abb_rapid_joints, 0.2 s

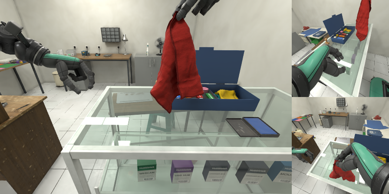R joints 126 42 -75 83 -77 77 -117, 513 -83 396, 0 62 -79, 100 -1 0, 0, tips 14 34 125, 24 47 125, 6 47 124, -10 43 56, -22 42 51. L joints 106 57 -84 75 136 -75 -18, 530 206 191, -27 -44 -86, -69 71 -15, 26, tips 15 -26 124, 24 -67 125, 7 -67 125, -10 -40 66, -21 -39 59. Torso joints 288. Base. Head 0 23. Camera 129 2 366, 89 0 -46, 0 -100 0
T_ROB_R: MoveAbsJ [126.5,42.5,-75.3,82.8,-76.6,77.2,-117.2], vmax, fine, tool0;
T_ROB_R: g_MoveTo 0.0;
T_ROB_R: Set_thumb [14.4,34.4,124.7];
T_ROB_R: Set_index [23.6,47.1,124.6];
T_ROB_R: Set_middle [5.7,47.2,124.4];
T_ROB_R: Set_ring [-10.3,43.4,55.9];
T_ROB_R: Set_little [-22.0,41.7,51.2];
T_ROB_L: MoveAbsJ [106.1,56.6,-84.1,75.5,135.6,-74.9,-17.6], vmax, fine, tool0;
T_ROB_L: g_MoveTo 26.3;
T_ROB_L: Set_thumb [14.8,-26.0,124.4];
T_ROB_L: Set_index [24.0,-67.5,125.2];
T_ROB_L: Set_middle [6.5,-67.2,125.1];
T_ROB_L: Set_ring [-9.7,-40.4,65.9];
T_ROB_L: Set_little [-21.3,-38.7,59.2];
Set_torso [287.8];
Set_base [0.0,0.0,0.0];
Set_head [-0.1,23.0];

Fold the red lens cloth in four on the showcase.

T_ROB_R: MoveAbsJ [126.4,42.7,-75.3,82.7,-76.5,77.2,-117.4], vmax, fine, tool0;
T_ROB_R: Set_thumb [15.8,47.6,120.8];
T_ROB_R: Set_index [21.9,41.9,122.9];
T_ROB_R: Set_middle [5.4,44.3,122.8];
T_ROB_R: Set_ring [-10.4,43.5,55.9];
T_ROB_R: Set_little [-21.6,41.6,51.2];
T_ROB_L: MoveAbsJ [106.1,56.3,-84.1,75.4,135.5,-74.8,-17.4], vmax, fine, tool0;
T_ROB_L: g_MoveTo 26.1;
T_ROB_L: Set_thumb [15.0,-26.0,124.4];
T_ROB_L: Set_ring [-9.7,-40.5,65.5];
T_ROB_L: Set_little [-21.0,-38.7,59.2];
Set_base [-5.2,18.0,0.0];
